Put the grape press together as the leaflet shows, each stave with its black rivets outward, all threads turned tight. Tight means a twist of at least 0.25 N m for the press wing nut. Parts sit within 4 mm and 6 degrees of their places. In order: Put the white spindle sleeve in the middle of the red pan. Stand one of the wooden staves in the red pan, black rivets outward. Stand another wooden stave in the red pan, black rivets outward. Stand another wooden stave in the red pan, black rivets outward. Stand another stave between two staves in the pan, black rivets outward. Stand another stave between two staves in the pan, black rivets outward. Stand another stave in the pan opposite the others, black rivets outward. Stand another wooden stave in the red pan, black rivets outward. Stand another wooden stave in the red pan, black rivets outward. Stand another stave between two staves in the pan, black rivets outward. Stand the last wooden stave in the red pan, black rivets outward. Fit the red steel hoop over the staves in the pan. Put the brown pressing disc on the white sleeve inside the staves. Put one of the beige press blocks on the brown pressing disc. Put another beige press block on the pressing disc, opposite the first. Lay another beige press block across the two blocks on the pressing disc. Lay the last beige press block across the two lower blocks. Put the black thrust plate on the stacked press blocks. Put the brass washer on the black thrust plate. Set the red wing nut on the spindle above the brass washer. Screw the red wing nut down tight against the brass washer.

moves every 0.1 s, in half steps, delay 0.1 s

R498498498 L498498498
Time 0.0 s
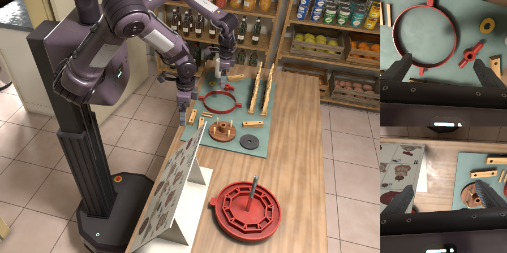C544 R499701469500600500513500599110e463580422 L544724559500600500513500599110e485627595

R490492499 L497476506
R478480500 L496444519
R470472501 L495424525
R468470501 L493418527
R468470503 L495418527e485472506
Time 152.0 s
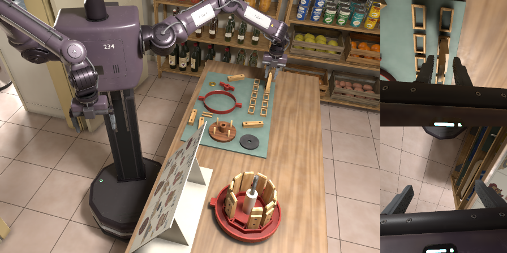C544 R421695442500600500599500515110e358582458 L606730573500600500597500475033e536625553

L496502502
hold
L496498500500500500467
hold
hold
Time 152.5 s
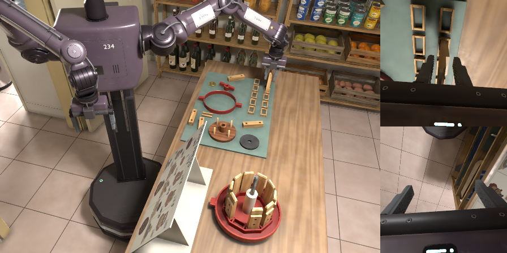C544 R421695442500600500599500515110e358582458 L606732573500600500597500475029e536626553

L498498502
hold
hold
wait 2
L496476502
L496452498500502498500
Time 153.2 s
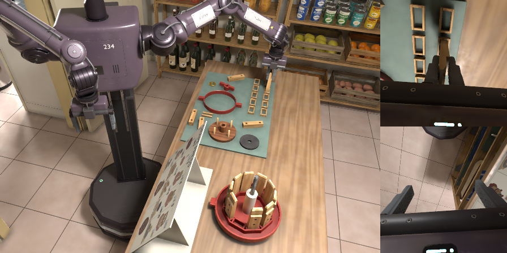C544 R421695442500600500599500515110e358582458 L606732573500600500597500475015e536627553

L490442481500512500500
L482442460500522500500
L475446438498530500500
L471450421498536500500
L466454411500538500500
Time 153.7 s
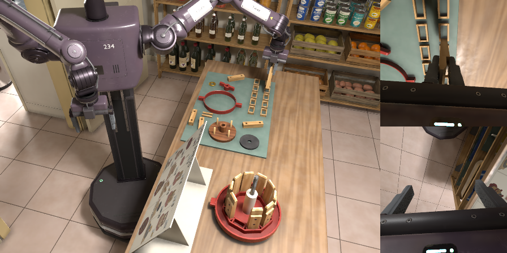C544 R421695442500600500599500515110e358582458 L603717564501600500592500460015e531613552

L466458409500538500500
L466462409498538502500
L466466409498538502500
L464468409500538500500
L464468407500536500500
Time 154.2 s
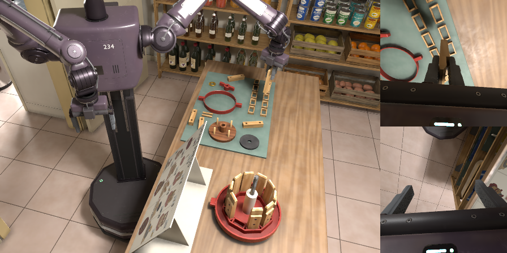C544 R421695441500600500599500515110e358582458 L594707539500600500571500430015e524600547

L466470407498536500500
L466474407498538500500
L464476407500538500500e502492482
L464478405500538502500e512510497
L465478403498538502500e525524505
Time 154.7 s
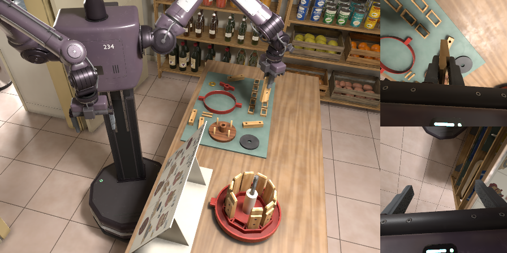C544 R421695441500600500599500515110e358582458 L585699512501600501541500409015e521594542

L466478405498538500500e528522495
L466480405500536500500e523508473
L464482405500536500500
L463484403500538500500
L463486403500538500500
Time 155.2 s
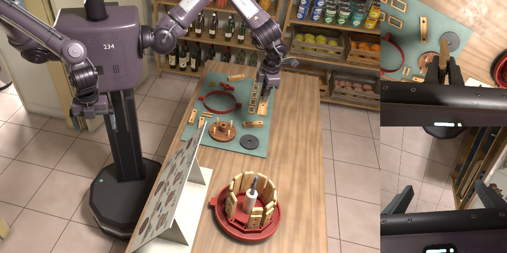C544 R421695442500600500599500515110e358582458 L576694485500600500506500400015e527597538

L464486405498538500500
L463488403498538500500
L463488403498538500500
L463490403498538500500
L463492403500538500500
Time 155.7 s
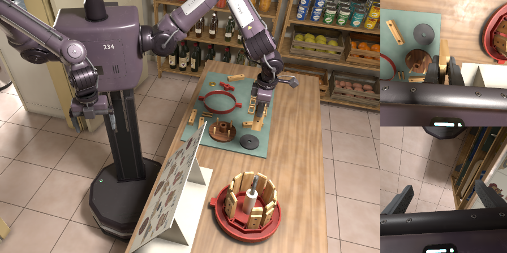C544 R421695442500600500599500515110e358582458 L567691457500600500469500405015e531596521

L463494403500536500500e501504417
L463494403498536500500e499510420
L466496405498538500500e499516420
L466498407498538500500e499526418
L467500413498534500500e497530420
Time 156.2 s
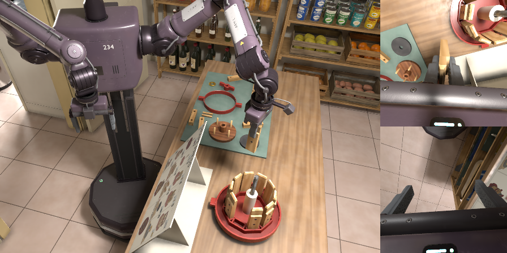C544 R421695441500600500599500515110e358582458 L557690429500600500437501422015e531597499

L470502429500528500500e491524431
L476502446500522500500e490520445
L487500471498512500500e495514468
hold
hold
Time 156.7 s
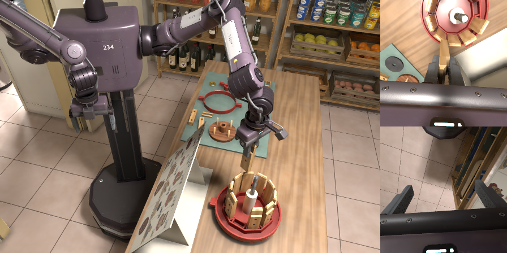C544 R421696441500600500599500515110e358582458 L551691411500600500421500439015e530603484

hold
hold
hold
B502498501
B507493505
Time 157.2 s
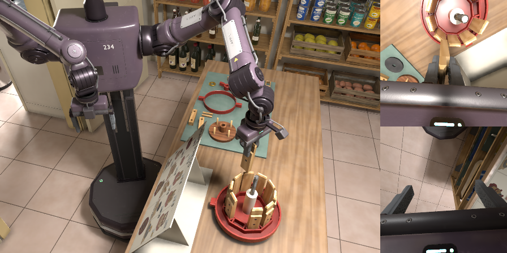C544 R421695441500600500599500515110e358582458 L551691411500600500421500439015e530603484

B514487511
B521479516
B528472520
B534467524
B539463528
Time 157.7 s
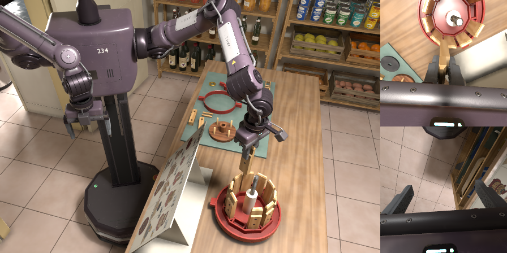C544 R418695432500600500598500520110e353582445 L549691408500600500424500435015e524603478

B542459531
B545456533
B547455534
B548455535
B547455534
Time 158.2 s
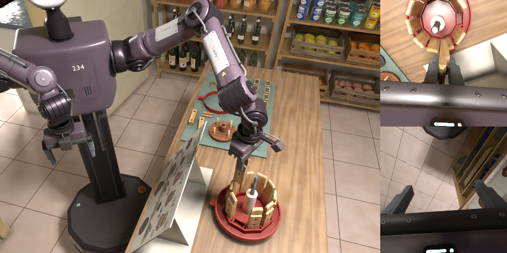C544 R409695401500600500594500533110e344582402 L543691395500600500433500426015e507603461

B545457533
B542460530
B538464527
B533468524
B526474520
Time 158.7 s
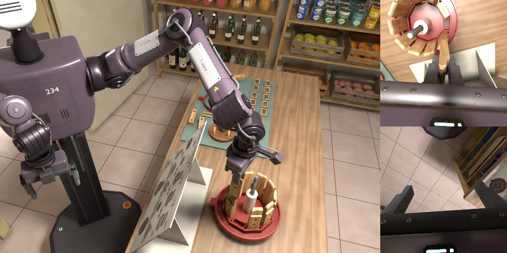C544 R406696376500600500590500543110e341582374 L539691384500600500441500419015e498603448

B520480515
B513487509
B506494504
hold
hold
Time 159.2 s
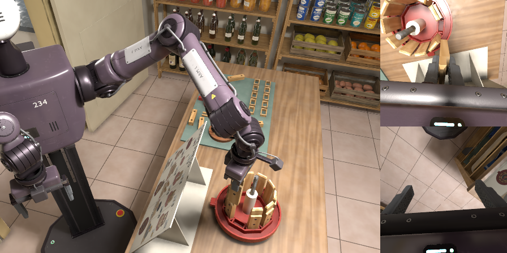C544 R405696364500600500588500547110e340582359 L538691379500600500446500416015e494603441

hold
hold
hold
hold
hold
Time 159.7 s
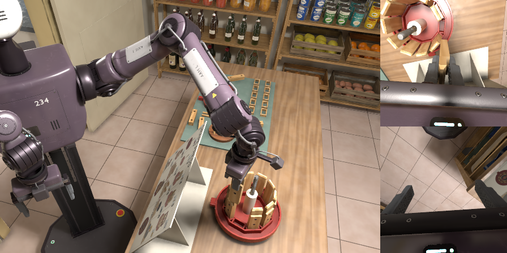C544 R406695365500600500588500547110e340582360 L538691380500600500446500416015e494603441

hold
hold
hold
hold
hold
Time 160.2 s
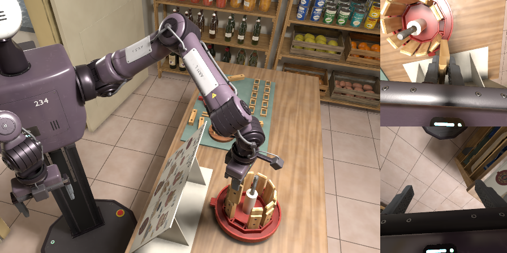C544 R405695365500600500588500547110e340582359 L538691380500600500446500416015e494603441

hold
L502476500
L512460497
L527486491
L537530488
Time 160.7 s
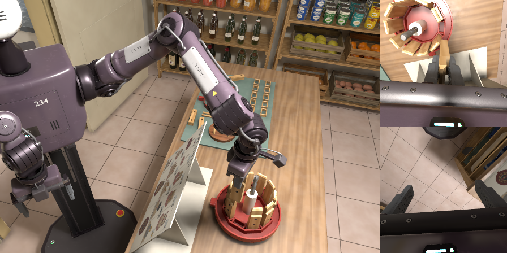C544 R406695365500600500588500547110e340582359 L540686379500600500446500416015e492601439

L527564493
L510582499
L498588502
L494586503
L494574501
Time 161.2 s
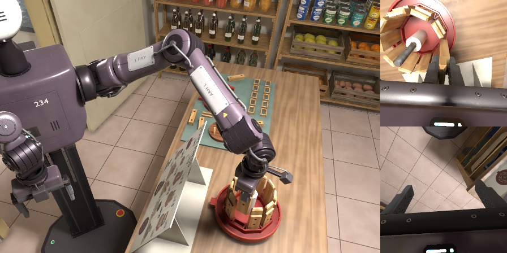C544 R406696365500600500588500547110e340582360 L546704378499600500446500416015e497610434

L494562501
L496544500
L498530500500500500500
L496520502
L496514502
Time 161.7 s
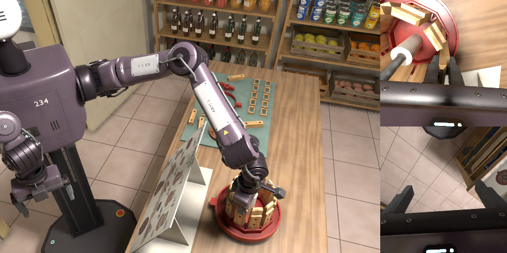C544 R406695365500600500588500547110e340582360 L546721377499600500446500416015e500618432

L496516502
L496522502
L498520500
L498514500
L496506500
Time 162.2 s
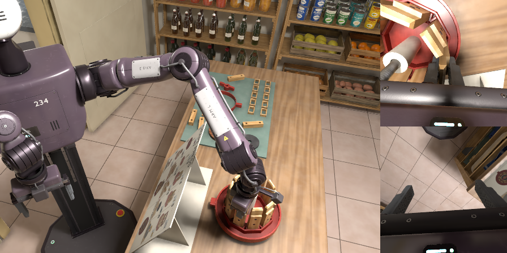C544 R405695365500600500588500547110e340582360 L546726378500600500446500416015e501621431

hold
hold
hold
L496502502500500500514
hold
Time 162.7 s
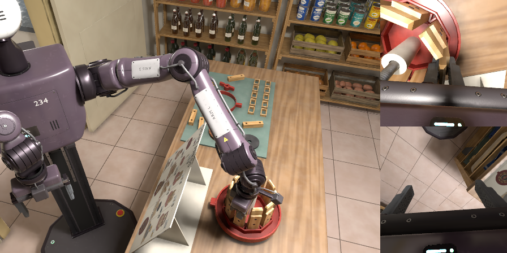C544 R405695365500600500588500547110e340582359 L546727378500600500446500416015e501621431

hold
hold
hold
hold
L496484500
L496462500
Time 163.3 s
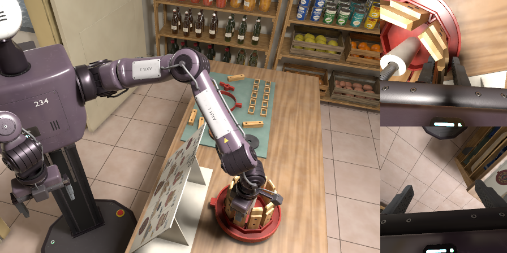C544 R406695365500600500588500547110e340582360 L546727378500600500446500416029e501621431

L496448500
L496444502
L498440502e492482503
L498438502
L501430508500498502500
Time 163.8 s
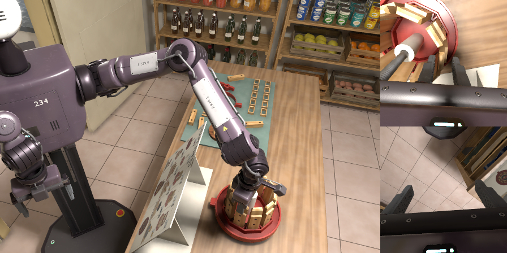C544 R405695365500600500588500547110e340582360 L546714377500600500446500416029e499615433

L508416519500496500500
L514412537500496500500
L519422560500496500500
L521440582500494500500
L518460597502494500500
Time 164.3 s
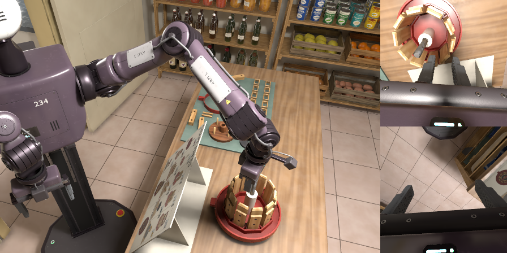C544 R405695365500600500588500547110e340582360 L549693385500600499448499414029e495606440

L513476605502496500513
L506488608500496500500
L500496609500494500500
L495500607e487498570
L491504608502496500500e481496566
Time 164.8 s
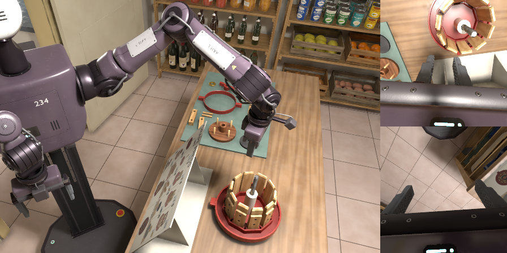C544 R406695365500600500588500547110e340582359 L553687414500600499453499412040e494603462

L487508608502494500500
L483512606502494500500
L483512606502496500500
L481514607500496500500
L479514605500496500500
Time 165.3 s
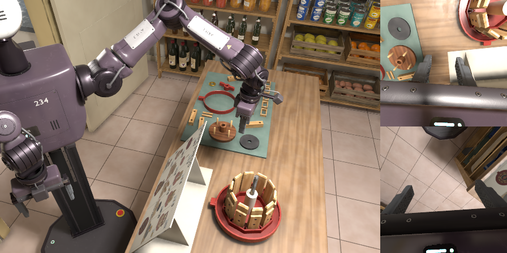C544 R405695365500600500588500547110e340582359 L550690444500600500457500410042e486603482

L479516605502494500500
L477518605502494500500
L475518605500496500500e466504538
L475518603500496500500e466504536
L473520603502494500500
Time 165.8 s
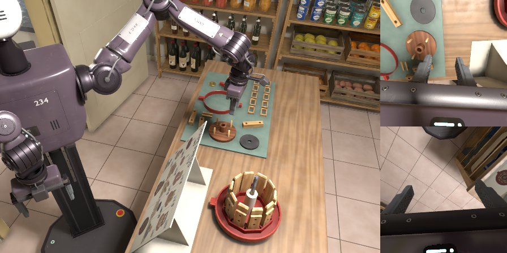C544 R405695365500600500588500547110e340582359 L545696473500600499461499408042e475603496

L471520602502494500500
L471520602500496500500
L471520602500496500500
L469522602500494500500
L468524600
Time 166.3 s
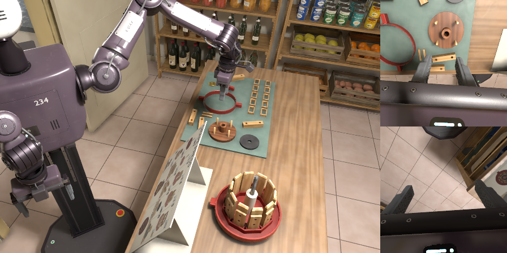C544 R405695365500600500588500547110e340582359 L537702501499600499465499406042e466603503

L466524598502496498500
L466524600502494498500
L465526600500494500500
L464528598500496500500
L466530594500496500500
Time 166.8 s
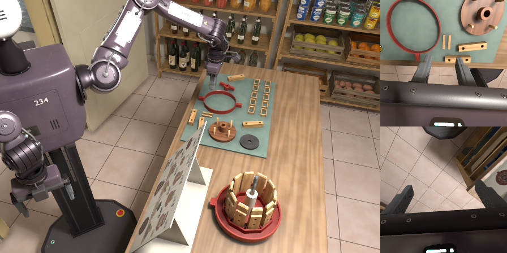C544 R405695365500600500588500547110e340582359 L529710529500600500470499405042e462606507

L465532590502496500500
L470532574502496500500
L476530555
L483522532500498498500
L491510513
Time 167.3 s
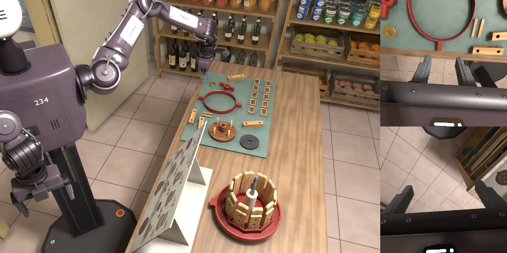C544 R405695365500600500588500547110e340582359 L521719551499600500473500404042e463613511

L496500502
hold
hold
hold
L496522502
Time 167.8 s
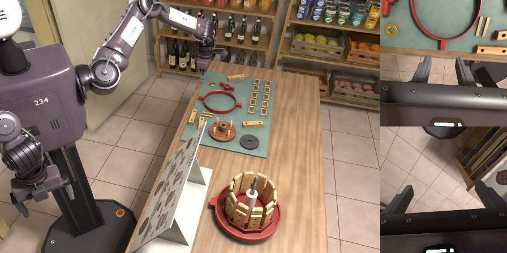C544 R405695365500600500588500547110e340582359 L520720553500600500473500404042e463614512

L494548503
L492568503
L490578503
L492576501502500500500
L494568501
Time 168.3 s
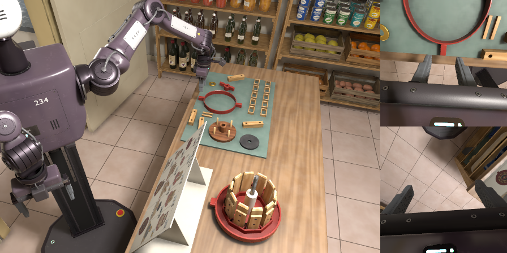C544 R405695365500600500588500547110e340582359 L519734553500600499474499404042e465622514

L494560501e511550509
L498550500
L504534500
L508518497
L506506497
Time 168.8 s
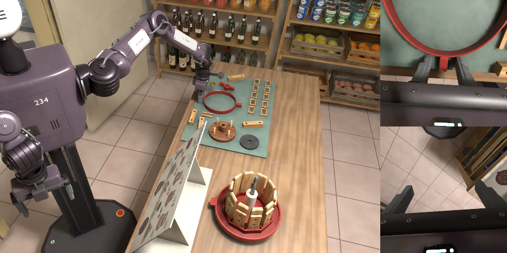C544 R405695365500600500588500547110e340582359 L519750553500600500474500404042e468633516

hold
hold
L498498500500500500460
L498498500500500500460
L498500500500500500460
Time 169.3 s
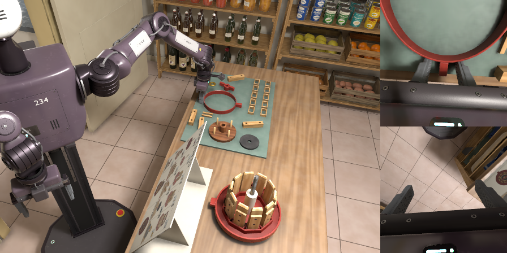C544 R405695365500600500588500547110e340582359 L520751553500600500473500404042e469634515

hold
L496498500500500500462
hold
L498498500
hold
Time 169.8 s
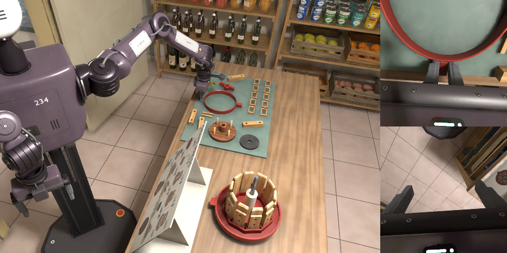C544 R405695365500600500588500547110e340582359 L520751553500600500474500404014e469634516

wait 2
L498474500
L498452498
L501438488500506498500
L505432471498514496500
L513428448498522498500
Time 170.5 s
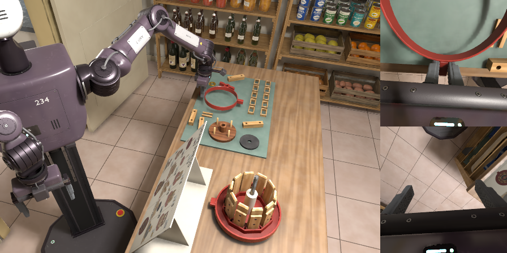C544 R406695365500600500588500547110e340582359 L521741551499600501470500405014e468628515

L521428429498528498500
L525434417498530498500e492450481
L525436411498530498500e492456481
L524440409498530498500e498460478
L524442409498530498500
